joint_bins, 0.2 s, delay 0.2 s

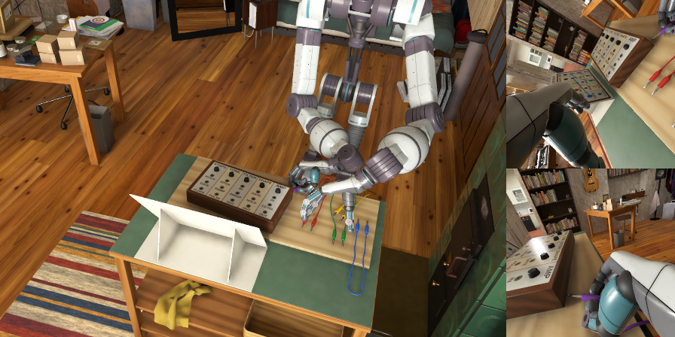R joints 31 -4 -42 82 -43 -115 154, 639 -30 813, 62 -26 -74, -39 -92 0, 1, tips 24 41 133, 27 71 136, 9 54 93. L joints 66 20 -32 60 69 -68 -86, 931 153 1007, 50 1 -86, -2 100 0, 119, tips 21 14 152, 30 -130 154, 6 -130 154. Torso joints 552. Base. Camera 1919 257 2044, -71 -26 -66, -38 92 4

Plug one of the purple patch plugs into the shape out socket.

128 128 128 128 128 128 128 0 128 129 128 128 128 128 128 129 126 128 128 128 128 128 128 128 255 128 128 128 128 128 128 128 128 128 128 128 128 128
